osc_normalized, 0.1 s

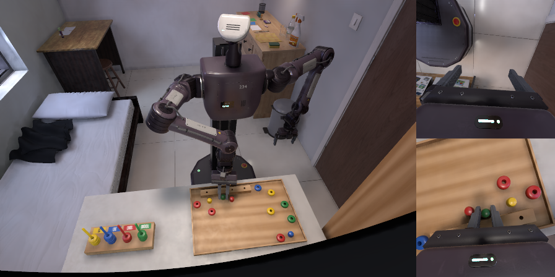R 472 -101 791, 49 -9 -87, -19 -98 0, 22. L 53 380 643, 0 -1 -100, 0 100 -1, 110. Base. Camera 976 -221 1697, -70 8 -71, 12 99 -1

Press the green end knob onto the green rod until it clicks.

[0.000, 0.000, 0.000, 0.000, 0.000, 0.000, 0.99, 0.000, 0.000, 0.000, 0.000, 0.000, 0.000, -1.00, 0.000, 0.000, 0.000]
